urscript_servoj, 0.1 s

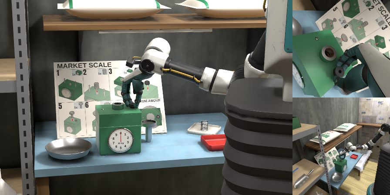R joints 16 24 89 5 -74 32, 519 -424 166, -1 0 -100, 85 -53 -1, 18, tips 16 30 124, 23 65 125, 6 63 125, -10 41 57, -21 41 52. Torso joints 433. Base. Camera 61 1148 620, 24 -94 -26, -97 -26 1
servoj([0.2837, 0.4256, 1.5586, 0.0924, -1.2898, 0.5624])
rq_move(206)
set_thumb([0.016, 0.030, 0.124])
set_index([0.023, 0.065, 0.125])
set_middle([0.006, 0.063, 0.125])
set_ring([-0.010, 0.041, 0.057])
set_little([-0.021, 0.041, 0.052])
set_torso([0.433])
set_base([0.000, 0.000, 0.0000])

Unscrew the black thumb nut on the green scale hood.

servoj([0.2565, 0.5730, 1.5706, 0.5226, -1.1807, 0.0999])
rq_move(246)
set_thumb([0.017, 0.053, 0.116])
set_index([0.022, 0.052, 0.121])
set_middle([0.006, 0.052, 0.120])
set_base([0.000, 0.000, 0.0001])
